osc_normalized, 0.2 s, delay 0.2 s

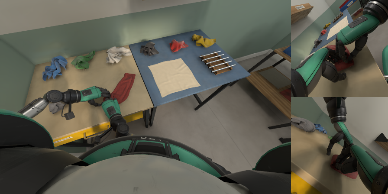R 304 241 809, 47 36 -81, 65 47 59, 0, tips 15 39 124, 21 54 125, 4 54 125, -13 49 121, -28 51 109. L 327 274 811, 10 -13 -99, -63 76 -17, 49, tips 15 -14 124, 21 -79 125, 4 -79 125, -13 -79 122, -27 -81 110. Base. Head 5 57. Camera 104 6 1321, 47 5 -88, 9 -100 -1

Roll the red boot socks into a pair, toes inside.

[0.000, 0.000, 0.000, 0.000, 0.000, 0.000, 1.00, 0.000, 0.000, 0.000, 0.000, 0.000, 0.000, 0.000, 0.000, 0.000, 0.000, 0.000, 0.000, 0.000, 0.000, 0.000, 0.001, -0.002, -0.004, 0.000, 0.000, 0.000, -0.03, 0.000, 0.000, 0.000, 0.000, 0.000, 0.000, 0.000, 0.000, 0.000, 0.000, 0.000, 0.000, 0.000, 0.000, 0.000, 0.000, 0.000, 0.000, 0.000, 0.000]
